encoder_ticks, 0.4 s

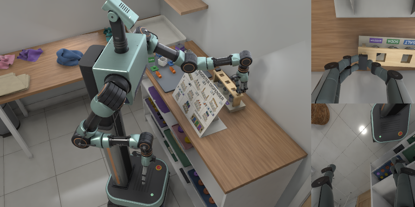R joints -40 8 135 0 -95 -80, 206 -281 40, 0 -11 -99, 9 99 -11, 126, tips 0 -75 146, 12 74 147, -12 74 147. L joints 52 8 51 5 -102 -64, 658 311 175, 2 0 -100, -52 85 -1, 14, tips 0 15 145, 12 -16 146, -12 -16 146. Torso joints 830. Base. Camera 480 -996 1315, -19 68 -71, 97 22 -6
1589,2138,3586,2044,970,1139,126,0,-75,146,12,74,147,-12,74,147,2641,2138,2624,2109,890,1322,14,0,15,145,12,-16,146,-12,-16,146,830,0,0,2048

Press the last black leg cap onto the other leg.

1589,2138,3586,2044,970,1139,126,0,-75,146,12,74,147,-12,74,147,2639,2139,2621,2109,894,1321,0,0,-9,133,12,5,137,-12,5,136,830,0,0,2048
